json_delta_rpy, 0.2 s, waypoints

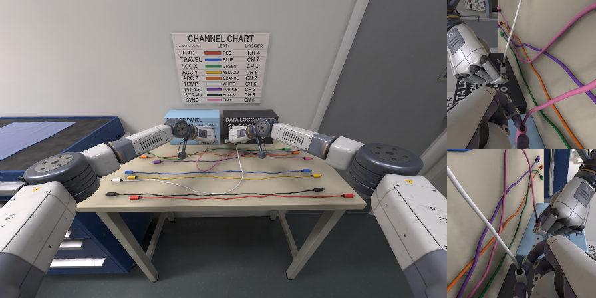R 786 -61 44, 74 1 -68, -1 100 0, 2, tips 18 35 106, 19 60 108, 6 45 63, -10 43 56, -22 41 51. L 788 77 42, 74 2 -67, -2 100 0, 3, tips 18 -34 106, 19 -58 108, 6 -45 63, -10 -42 56, -22 -41 51. Base. Head 0 34. Camera 140 0 432, 83 0 -56, 0 -100 0

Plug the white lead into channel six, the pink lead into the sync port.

{"right": {"position": {"x": 12.1, "y": 1.0, "z": -4.9}, "rotation": {"roll": 0.0, "pitch": -0.4, "yaw": 0.0}, "grip": 0.00, "thumb": {"thumb_x": 1.0, "thumb_y": 6.0, "thumb_z": -3.0}, "index": {"index_x": 0.0, "index_y": -6.0, "index_z": -3.0}, "ring": {"ring_x": -0.1, "ring_y": 0.2, "ring_z": -0.4}, "little": {"little_x": 0.6, "little_y": 0.1, "little_z": 0.6}}, "left": {"position": {"x": 9.0, "y": 0.0, "z": -3.0}, "rotation": {"roll": 0.1, "pitch": -0.2, "yaw": -0.1}, "grip": 0.00, "thumb": {"thumb_x": 0.0, "thumb_y": -2.9, "thumb_z": -1.9}, "index": {"index_x": -0.1, "index_y": 4.1, "index_z": -1.9}, "middle": {"middle_x": 0.0, "middle_y": 0.0, "middle_z": -0.3}, "ring": {"ring_x": -0.2, "ring_y": 0.1, "ring_z": 0.3}, "little": {"little_x": 0.8, "little_y": 0.8, "little_z": 0.7}}, "base": {"forward": 0.0, "left": -0.2, "turn_left": 0.0}, "head": {"pan": 0.2, "tilt": 0.1}}
